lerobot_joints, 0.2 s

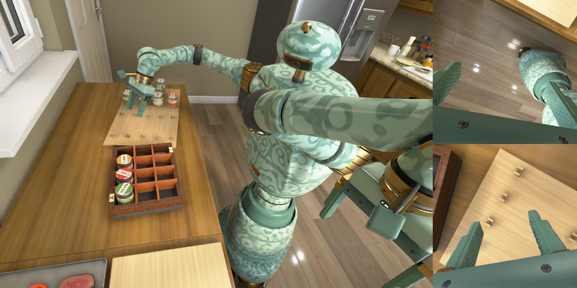R joints 100 67 -81 103 -121 90 -14, 565 -346 121, 35 14 -93, 39 -92 0, 61. L joints 126 -14 64 102 -4 149 18, 348 452 338, 0 0 -100, 0 -100 0, 110. Torso joints 242. Base. Camera 651 509 649, -39 -68 -63, -91 40 13
{"right_j1.pos": 99.8, "right_j2.pos": 67.2, "right_j3.pos": -80.8, "right_j4.pos": 102.9, "right_j5.pos": -121.0, "right_j6.pos": 89.7, "right_j7.pos": -13.6, "right_grip.pos": 55, "left_j1.pos": 126.3, "left_j2.pos": -13.7, "left_j3.pos": 63.8, "left_j4.pos": 102.0, "left_j5.pos": -3.6, "left_j6.pos": 149.3, "left_j7.pos": 17.9, "left_grip.pos": 100, "t1.pos": 242.2, "forward.pos": 0.0, "left.pos": 0.0, "turn_left.pos": 0.0}

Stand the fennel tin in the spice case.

{"right_j1.pos": 98.8, "right_j2.pos": 74.4, "right_j3.pos": -80.0, "right_j4.pos": 102.6, "right_j5.pos": -118.9, "right_j6.pos": 89.1, "right_j7.pos": -17.9, "right_grip.pos": 55, "left_j1.pos": 126.2, "left_j2.pos": -13.8, "left_j3.pos": 63.8, "left_j4.pos": 102.1, "left_j5.pos": -3.6, "left_j6.pos": 149.3, "left_j7.pos": 17.9, "left_grip.pos": 100, "t1.pos": 242.2, "forward.pos": 0.0, "left.pos": 0.1, "turn_left.pos": 0.0}
